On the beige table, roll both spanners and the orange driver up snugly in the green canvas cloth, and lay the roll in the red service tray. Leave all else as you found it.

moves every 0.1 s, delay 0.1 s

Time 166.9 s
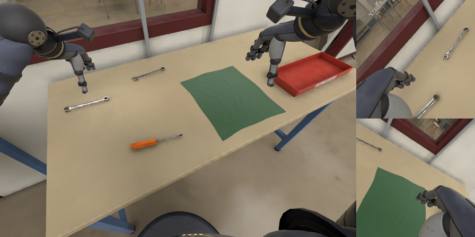C553 R555565341500600500484500599096t515488623i521606624m504606625r487607622l472604602e620562291 L426582352500600500516500401096t515512623i521394624m504394625r487393622l472396602e383574277

hold
Lm500502500
Li498500500m500519499r500511501l500502501
Li496500500m500544485r500542494l502524507
Li495500500m501556462r502564467l506554496
Lm502542456r503552448l507562468
Li498500500m502518468r502524453l504538454
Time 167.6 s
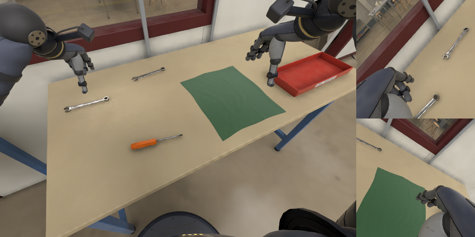C553 R555565341500600500484500599096t515488623i521606624m504606625r487607622l472604602e620562291 L426582352500600500516500401076t515512623i517395624m505447600r488449604l476436606e383574277

Ll502512463
Lm500501494l500499483
Lt500499500i500501500m500500495r500500497
L494506501500498500500t500491501i500509501
L485515502501496500500t500487501i500512501
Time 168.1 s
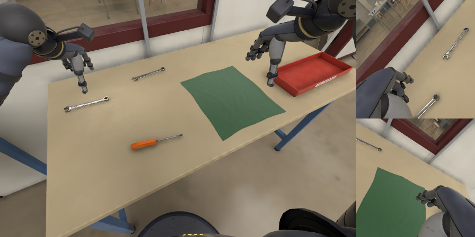C553 R555565341500600500484500599096t515488623i521606624m504606625r487607622l472604602e620562291 L426582352500600500516500401070t515511623i516396624m506456575r490460567l478461560e383574277

L476525504501494500500t500486499i500515495
L470531505502492501500t500488493i500514489
L467534505502490501500t500487486i500514483
L467534505502490501500t501489485i501511488
L471530505502492500500t501488489i501510494
